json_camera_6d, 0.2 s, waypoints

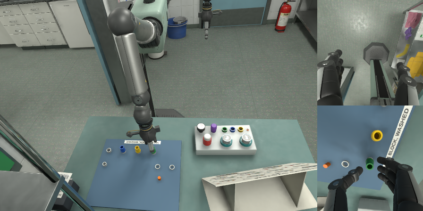R -35 196 1042, 13 69 71, -19 -69 70, 34, tips 0 -27 145, 23 25 146, 0 25 146, -23 26 147. L 322 -506 1442, 12 69 71, -12 72 -68, 126, tips 0 76 145, 23 -74 147, 0 -74 147, -23 -74 147. Base. Camera 945, -12 -69 -71
{"right": {"position": [-0.035, 0.196, 1.042], "rotation": [-0.974, 0.225, -0.036, -0.186, -0.691, 0.698], "gripper": 0.034, "thumb": [0.000, -0.027, 0.145], "index": [0.023, 0.025, 0.146], "middle": [0.000, 0.025, 0.146], "ring": [-0.023, 0.026, 0.147]}, "left": {"position": [0.322, -0.506, 1.442], "rotation": [0.986, 0.005, -0.169, -0.121, 0.720, -0.684], "gripper": 0.126, "thumb": [0.000, 0.076, 0.145], "index": [0.023, -0.074, 0.147], "middle": [0.000, -0.074, 0.147], "ring": [-0.023, -0.074, 0.147]}, "base": [0.000, 0.000, 0.000]}

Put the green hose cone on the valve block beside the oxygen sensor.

{"right": {"position": [-0.032, 0.204, 1.049], "rotation": [-0.974, 0.225, -0.036, -0.186, -0.691, 0.698], "gripper": 0.035, "thumb": [0.000, -0.027, 0.145], "index": [0.023, 0.025, 0.146], "middle": [0.000, 0.025, 0.146], "ring": [-0.023, 0.025, 0.146]}, "left": {"position": [0.322, -0.506, 1.442], "rotation": [0.986, 0.005, -0.169, -0.121, 0.720, -0.684], "gripper": 0.126, "thumb": [0.000, 0.076, 0.145], "index": [0.023, -0.074, 0.147], "middle": [0.000, -0.074, 0.147], "ring": [-0.023, -0.074, 0.147]}, "base": [0.000, 0.000, 0.000]}
